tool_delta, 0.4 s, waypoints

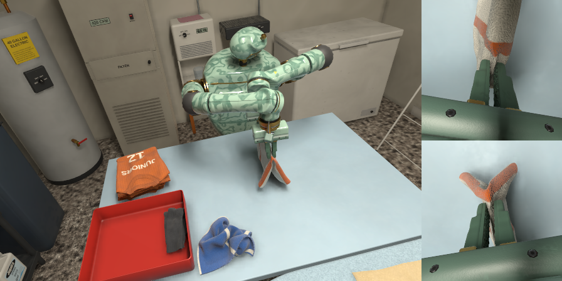R 138 612 707, 5 100 -2, -100 5 -2, 8. L 131 616 848, 6 100 -1, -100 6 -1, 7. Base. Camera 1584, -7 60 80, 99 12 0

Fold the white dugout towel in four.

R500516475511504523497 L507490477510504522499 B500500500
